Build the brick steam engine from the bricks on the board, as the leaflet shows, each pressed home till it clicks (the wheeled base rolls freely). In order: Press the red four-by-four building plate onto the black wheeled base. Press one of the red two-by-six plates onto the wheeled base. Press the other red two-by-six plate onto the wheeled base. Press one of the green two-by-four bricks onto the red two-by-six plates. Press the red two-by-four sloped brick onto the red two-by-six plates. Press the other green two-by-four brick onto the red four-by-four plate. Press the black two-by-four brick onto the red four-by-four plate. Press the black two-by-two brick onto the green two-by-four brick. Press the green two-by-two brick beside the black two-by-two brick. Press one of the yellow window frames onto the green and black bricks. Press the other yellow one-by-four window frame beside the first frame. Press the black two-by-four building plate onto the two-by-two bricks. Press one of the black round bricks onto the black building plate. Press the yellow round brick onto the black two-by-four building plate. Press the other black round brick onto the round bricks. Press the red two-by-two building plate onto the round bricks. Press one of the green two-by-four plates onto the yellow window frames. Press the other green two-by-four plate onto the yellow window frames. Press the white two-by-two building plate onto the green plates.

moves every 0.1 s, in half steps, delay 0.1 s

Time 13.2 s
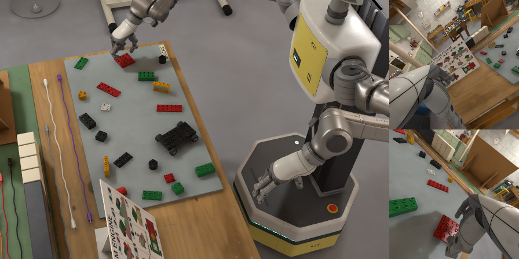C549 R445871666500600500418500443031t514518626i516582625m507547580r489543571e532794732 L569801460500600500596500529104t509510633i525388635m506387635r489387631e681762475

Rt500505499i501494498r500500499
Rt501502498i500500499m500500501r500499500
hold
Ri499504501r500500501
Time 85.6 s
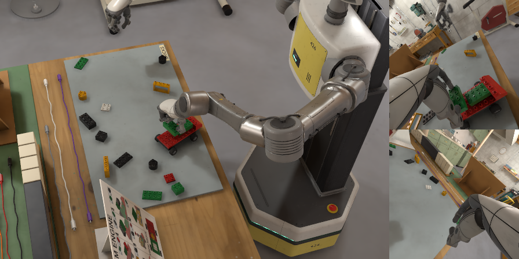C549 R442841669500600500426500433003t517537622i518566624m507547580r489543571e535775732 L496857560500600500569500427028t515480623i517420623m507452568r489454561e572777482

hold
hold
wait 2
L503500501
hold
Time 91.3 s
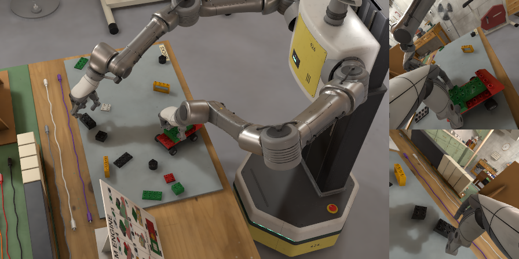C549 R418867581501600500422501438022t515524622i517577624m507547580r489543571e506801651 L496864560500600501569501428029t515480622i517419623m507451567r489453561e572783482

Lt500493499
Lt500493499
Lt500493499
Lt500493499
R505498504 Lt500493499
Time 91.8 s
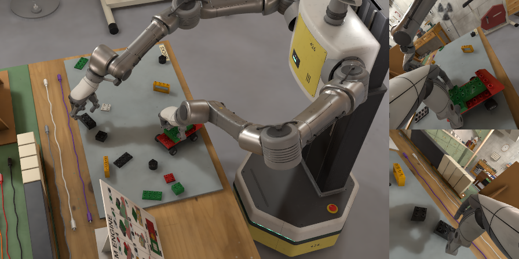C549 R417868580500600500422500438022t515524622i517577624m507547580r489543571e506801650 L496864560500600501569501428029t515480622i517419623m507451567r489453561e572783482

R507496507 Lt500493499
Lt500493499
Lt500493499
Lt500493499
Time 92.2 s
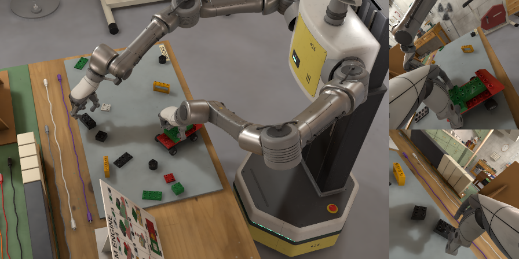C549 R418868581500600500422500438022t515524622i517577624m507547580r489543571e506801651 L496864560500600501569501428029t515480622i517419623m507451567r489453561e572783482

Lt500493499
Lt500493499
Rt500501500i500499500 Lt500493499
R504506502t501505500i500496500 Lt500493499
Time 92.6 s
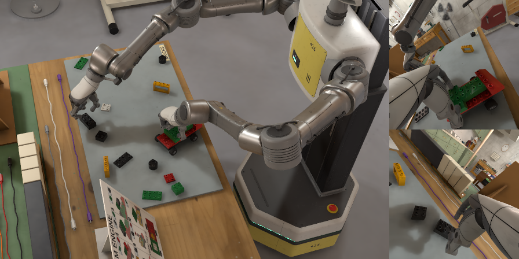C549 R418868581500600500422500438022t515524622i517577624m507547580r489543571e506801651 L496864560500600501569501428029t515480622i517419623m507451567r489453561e572783482

R504518502t501506500i500495500 Lt500493499
R506524501t501505500i501495500 Lt499493499
R506522501t501505500i501495500 Lt499493499
R504514502t501505500i501495500 Lt499493499
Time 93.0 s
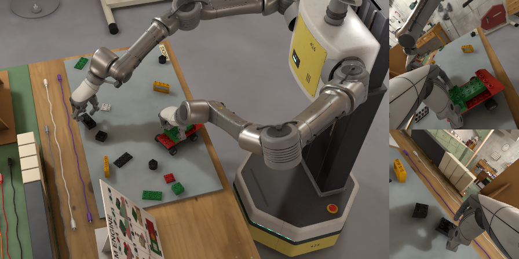C549 R418872581500600500422500438013t516530622i518572624m507547580r489543571e506803650 L496864560500600501569501428029t515480622i517419623m507451567r489453561e572783482

R504508502t501505500i500495500 Lt499493499
Rt501505500i500495500 Lt499493499
R506500501t501505500i500495500 Lt499493499
R506500501t500502499i500498499 Lt499493499
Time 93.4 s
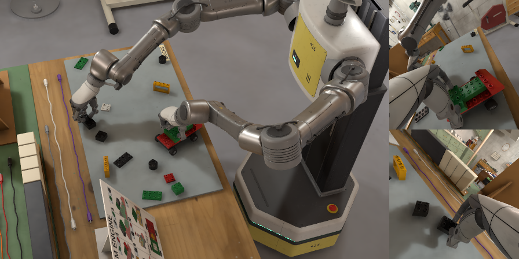C549 R418874581500600500422500438005t517535623i518566624m507547580r489543571e507805649 L496864560500600501569501428029t515480622i517419624m507451567r489453561e572783482

Rt501505498i501496498m500500499r500500499 Lt499493499
Rt501508497i502493496m500500496r500500497 Lt499493499
R504500502t500507498i501493497r500500497 Lt499493499
Rt501508498m500500496r500500497 Lt499493499
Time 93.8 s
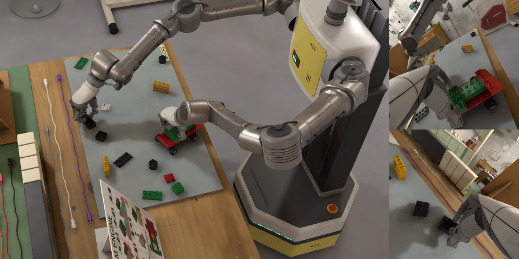C549 R418874581500600500422500438005t517535622i519566624m507547577r489544569e507805649 L496864560500600501569501428029t515480623i517419624m507451567r489453561e572783482

Rt501507497m500500497r500500497 Lt499493499
R506496501t501508497m500500497r500500497 Lt499495499i501507499
R508478502t501508497m500500497r500500497e498482497 L503498501t500498500i501502500
R515456497t500507498m500500497r500501497e494470509 L503496501t500501500i500499500
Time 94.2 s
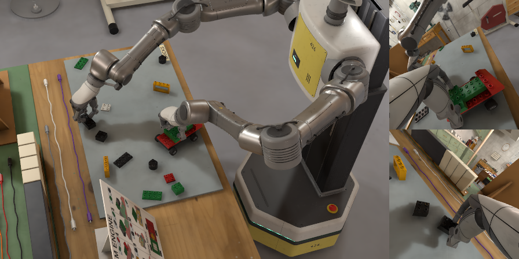C549 R418874581500600500422500438005t517535622i518566624m507547573r489544565e507805649 L496864560500600501569501428029t515480623i517419624m507451567r489453561e572783482

R543440486t500506498i501494497m500500497r500501497e494452539 L503494501
R579444475i501495498m500501497 L503488501i500499500
R605458468i501494498r500501498 L502474492501498502500t500502501i500499500
R620478461t500507498i501493497m500501498 L501464476500494500500t499504503i500496503m500501505r500502505
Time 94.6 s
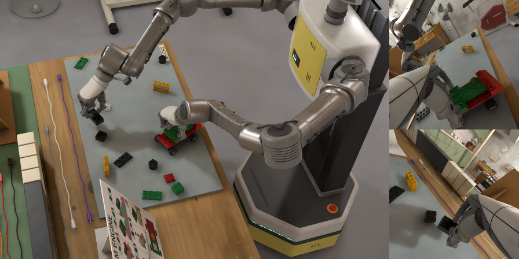C549 R429863577499600500422499438005t517535622i518566624m507548569r489545562e505794658 L496862559500600501569501428030t515481623i517418624m507451568r489453561e572782482

R624484456t500508498r500501499 L495456444500482500500t499503502m500502508r500501506
R624486456t501508497i502492496r500501499 L491454413500470500500t500502502m500502508r500501506e545474471
R624486456501498497500t501508497e502488499 L490456392500456500500m500500506r500501505e551474469
R625486455t501508497e501488490 L490458385497448499500m500500505r500502504
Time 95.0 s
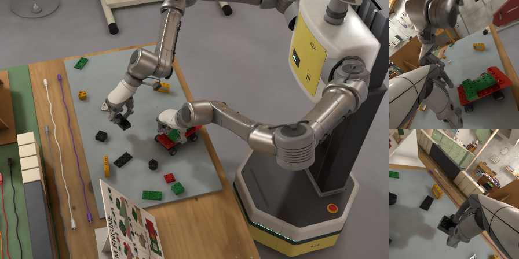C549 R458859567499600500422499438005t517535622i519566624m507548568r489546560e505789667 L495852542499600501583501444034t514484626i517414627m507453577r489455568e582775475

R624484456t501508497e500490478 L489458383497448499500r500501503
R618488457e500498474 L489458388498450501500
R602492463e500498471 L489464402500458500500r500500501
R583498470 L491472420499470498500
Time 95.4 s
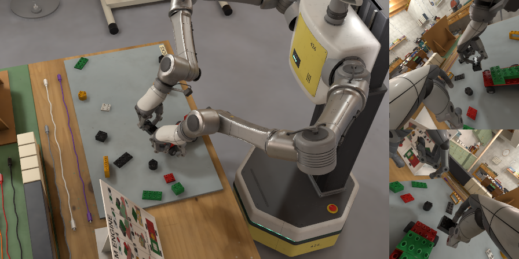C549 R480857559499600500422499437005t517535622i519566624m507548568r489546560e505788664 L493845521499600501596501474034t514484626i517414627m507453580r489456571e591772471

R559506481 L494480442497482499500
R536510489 L496484464498490501500
R517508496 L499490484
Rt501506498i500495498
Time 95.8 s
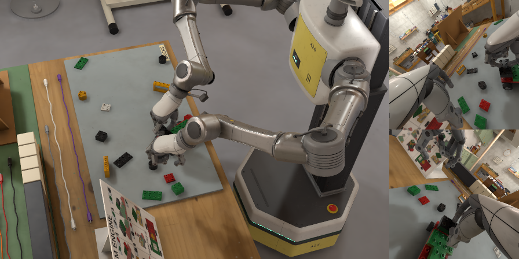C549 R490859555500600500422500437005t517535622i519566624m507548568r489546560e505789659 L491841509500600501599501486034t514484626i517414627m507453580r489456571e596770469

Rt501504499i500497499m500500501r500500501
Rm500500502r500499502
Rm500500503r500499503
L501498502
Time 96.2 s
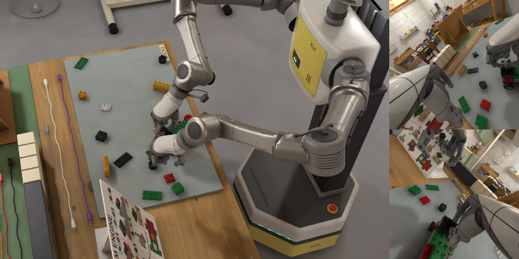C549 R490859555500600500422500437005t517536623i518566624m507548569r489546562e505789659 L491841509499600501599501486034t514484626i517414627m507453580r489456571e596770469

R499500503
hold
hold
hold
R499502503498498501500t501503499m500499501r500500501
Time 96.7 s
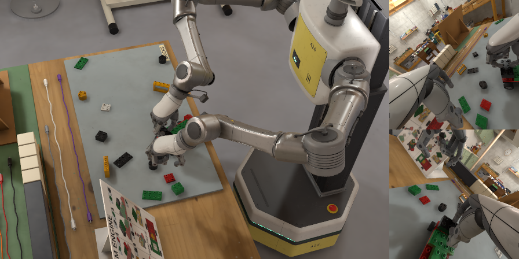C549 R490859555500600500422500437005t517536623i518566624m507548571r489545563e505789659 L491841509499600500599501486034t514484626i517414627m507453580r489456571e596770469

R499506503
R501512502
R502514503
R502512503
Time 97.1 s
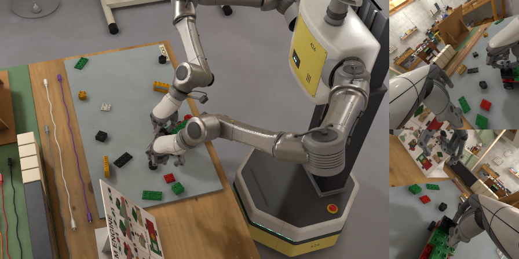C549 R490861555500600500423500436005t517536623i518566624m507547572r489545564e505790659 L491841509499600500599501486034t514484626i517414627m507453580r489456571e596770469

R503508505
R502506503
hold
R501502502
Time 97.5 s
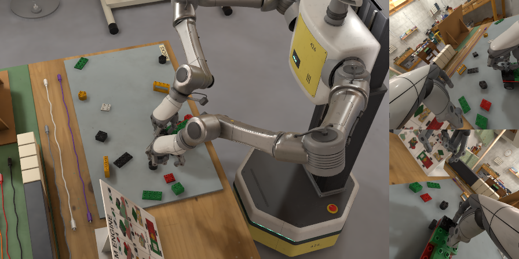C549 R490863555500600500423500436005t517536623i518566624m507547572r489545564e505793659 L491841509499600500599501486034t514484626i517414627m507453580r489456571e596770469

hold
Ri501496498
hold
Rt501504498r500500499
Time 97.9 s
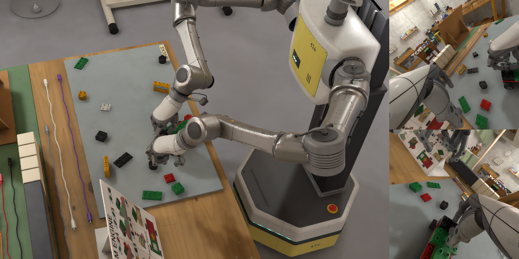C549 R490863555500600500423499437005t517535622i519566624m507547572r489545564e505793659 L491841509499600500599501486034t514484626i517414627m507453580r489456571e596770469

Rt501505498i500495498m500501499
Rt501507498i501494498m500501498r500501498
R502496503t501504499i500496499
R502494503
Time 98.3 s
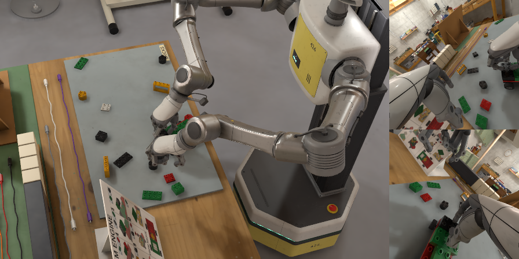C549 R490863555500600500423500436006t517535622i518566624m507548570r489546562e505793659 L491841509499600500599501486034t514484626i517414627m507453580r489456571e596770469

R503494501m500500501r500499501
R503496501500502500500i501497498
hold
R501500502m500499501r500500501
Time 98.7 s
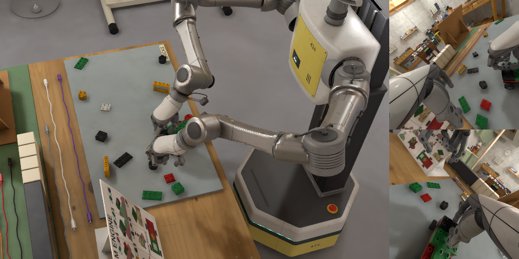C549 R490863555500600500422500437006t517535622i518566624m507548571r489545563e505792659 L491841509499600500599501486034t514484626i517414627m507453580r489456571e596770469

hold
R501502502
hold
R501502502
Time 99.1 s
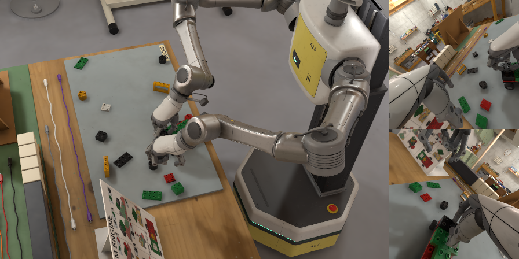C549 R490863555500600500422500437005t517535622i519566623m507547572r489545564e505793659 L491841509499600500599501486034t514484626i517414627m507453580r489456571e596770469

hold
R502500503i500496499
Rt501505499i500495499
Rt501506498m500501499r500500499
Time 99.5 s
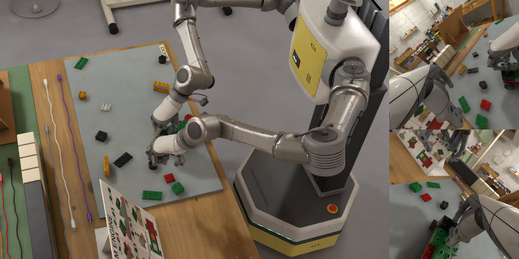C549 R490863555500600500422500437005t517535622i518566623m507547572r489545564e505793659 L491841509499600500599501486034t514484626i517414627m507453580r489456571e596770469

Rt501507498i501494498m500501498r500501498
R501500502t501508497i501493497m500501497r500501497
R501496502i501492497
Rm500500498
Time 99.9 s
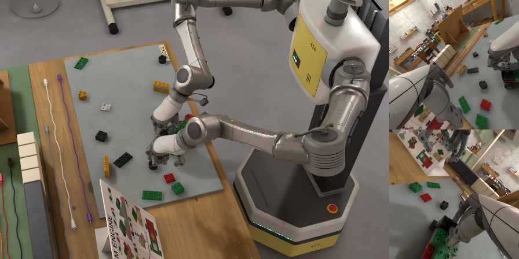C549 R490863555500600500422500437006t517535622i518566624m507548569r489546561e505793659 L491841509499600500599501486034t514484626i517414627m507453580r489456571e596770469

R502494503t501506498i501495498
R502494503t501504499i501497499m500500501
Rm500500502r500499502
Rm500499503
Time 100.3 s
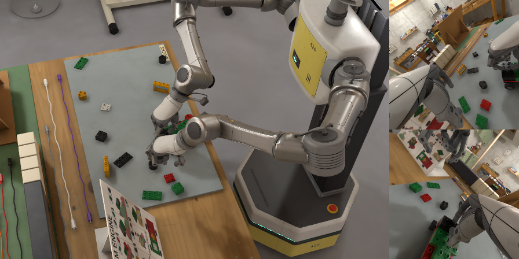C549 R490863555500600500422500437006t517535622i519566624m507548569r489546561e505793659 L491841509499600500599501486034t514484626i517414627m507453580r489456571e596770469

Rr500499502
hold
R502498503499500503500
R503498505496498505500
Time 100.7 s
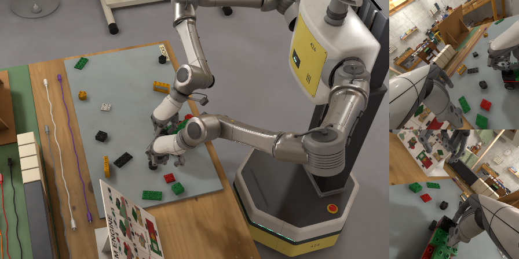C549 R490863555500600500422500437005t517536622i519566624m507547571r489545563e505793659 L491841509499600500599501486034t514484626i517414627m507453580r489456571e596770469

R503500505
R502502503498500501500
hold
hold
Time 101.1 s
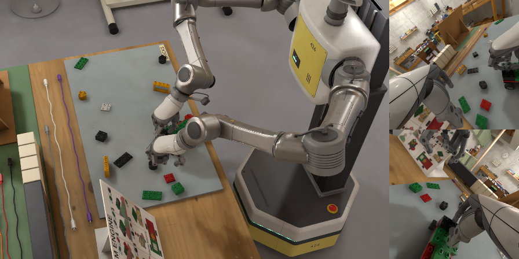C549 R491863555498600498423497437005t517536622i519566624m507547571r489545563e505794660 L491841509499600500599501486034t514484626i517414627m507453580r489456571e596770469

R501500502
hold
R502500503
R502502503e498498497
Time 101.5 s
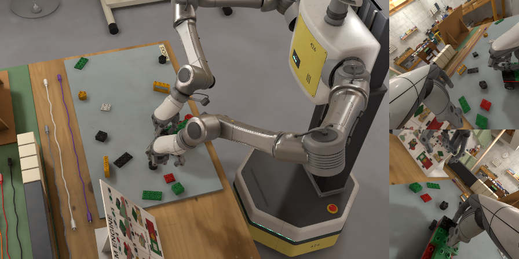C549 R491863555498600498423497437005t517536622i519566624m507547571r489545563e505794660 L491841509499600500599501486034t514484626i517414627m507453580r489456571e596770469

hold
Rt501504499i500496498m500500501r500500501
Rt501504499
Rt501505499i500495498
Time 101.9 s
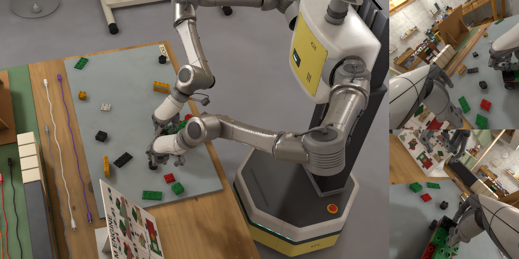C549 R491863555498600498423497437005t517535622i518566624m507547572r489545564e505793660 L491841509499600500599501486034t514484626i517414627m507453580r489456571e596770469

Ri501494498m500501499r500501499
Rm500501498r500501498
R499502503t502506498m500501497r500501498
R499510503t502507498i501493497r500501498
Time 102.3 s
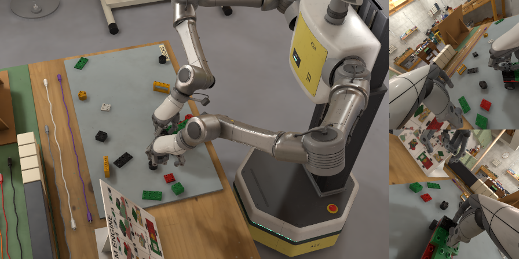C549 R491863555498600498423497437006t517535622i518566624m507548570r489546562e505793660 L491841509499600500599501486034t514484626i517414627m507453580r489456571e596770469

R501516502t502508498i501492497m500500498
R502524503t502508498
R502530503r500500499
R502532503t500508498
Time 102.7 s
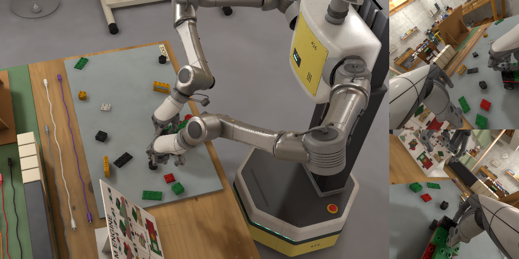C549 R491864555497600497423496436006t517535621i518566623m507548568r489547561e505794660 L492841509499600500599501486034t514484626i517414627m507453580r489456571e596770469

R500532504
hold
R503528505
R503520505
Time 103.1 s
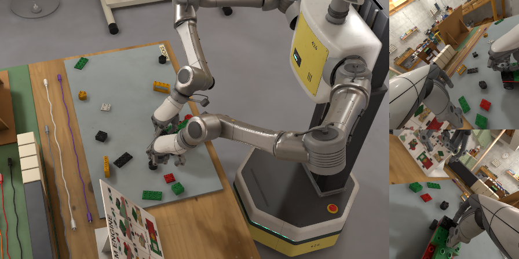C549 R490864555498600497423496436006t517535621i518566623m507548568r489547560e505795660 L492841509499600500599501486034t514484626i517414627m507453580r489456571e595770469

R503512505
R502506503
R502502503
R503502505
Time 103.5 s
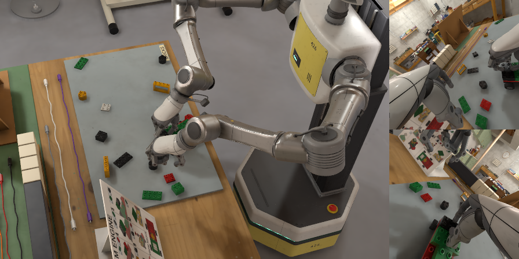C549 R490864555498600498423497437006t517535621i518566623m507548568r489547560e505795660 L491841509500600500599501486034t514484626i517414627m507453580r489456571e595770469

hold
R502502503
hold
hold
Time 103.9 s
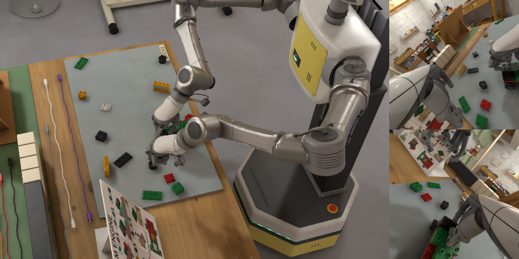C549 R491864555498600498423497437006t517535622i518566624m507548568r489547560e505794660 L491841509499600500599501486034t514484626i517414627m507453580r489456571e596770469

hold
R499512503
R499522503
R502530503
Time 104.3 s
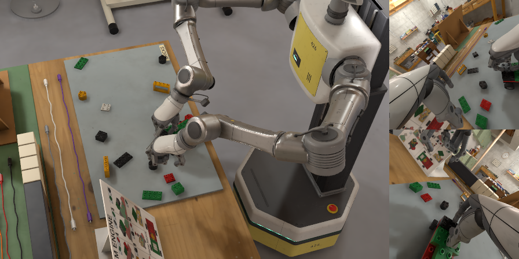C549 R490864555497600498423497437006t517535621i518566624m507548568r489547560e505795660 L492841509499600500599501486034t514484626i517414627m507453580r489456571e596770469

R503540505e500524493
R503544505e501524494
R503548505e501526494
Re501528494
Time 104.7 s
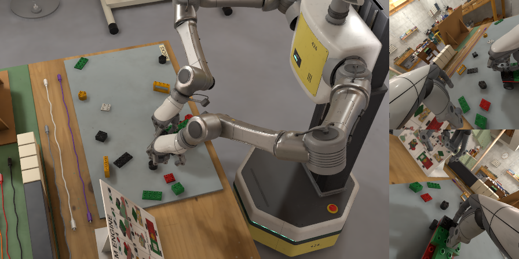C549 R490865555497600497423496436006t517535620i518566623m507548568r489547560e505795660 L492840509499600500599501486034t514484626i517414627m507453580r489456571e595770469

R503546505
R503532505
R503520505
R503510505
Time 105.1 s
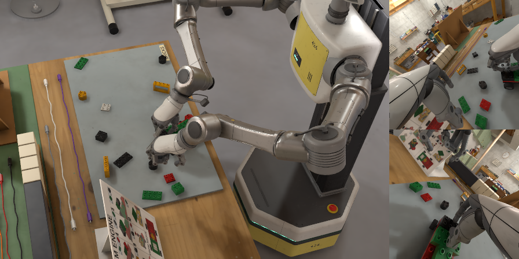C549 R490865555498600497423497436006t517535620i518566623m507548568r489547560e505795660 L492841509499600500599501486034t514484626i517414627m507453580r489456571e595770469

R505502504
R505502504
hold
hold
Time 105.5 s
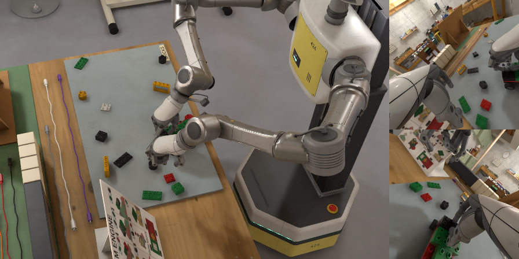C549 R491864555498600498423497437006t517535621i518566624m507548568r489547560e505794660 L491841509499600500599501486034t514484626i517414627m507453580r489456571e596770469

hold
hold
R501502502t500507499i501493497
R501500502t500503500i500497499
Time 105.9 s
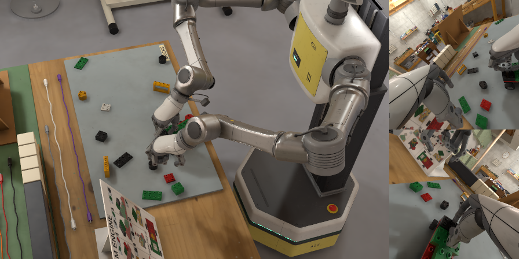C549 R491864555498600498423497437006t517535621i518566624m507548568r489547560e505794660 L491841509499600500599501486034t514484626i517414627m507453580r489456571e596770469

R501496502t500499500i500501500
R502492503
R502480503t500499500i500501500
R501472502t500498500i500502500
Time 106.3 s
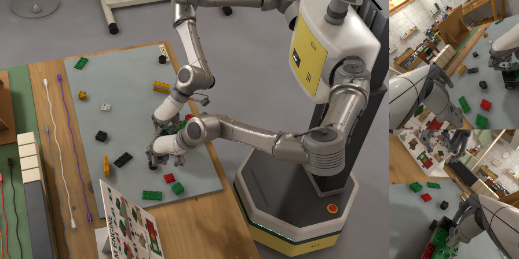C549 R491863555498600498423497437007t517535622i518567624m507548568r489547560e505794660 L491841509500600501599501486034t514484626i517414627m507453580r489456571e596770469

R501480502t499497500i499504500m500499505r500498504
Rm500499506r500497507
Ri500502500m500500506r500497507
R501498502m500500506r500499506
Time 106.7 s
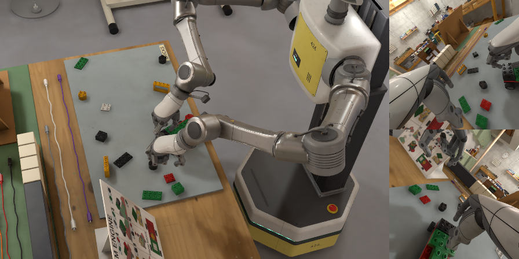C549 R491860555498600498423497437011t517532622i518571624m507547574r489544567e505791660 L491841509499600500599501486034t514484626i517414627m507453580r489456571e596770469

R502498503500498500500t500501501i500497500m500500506r500500505
R502498503500488500500t501504501i501494500
R499500503500476500500
R499500503500460500500t501505500i501494500e500486522
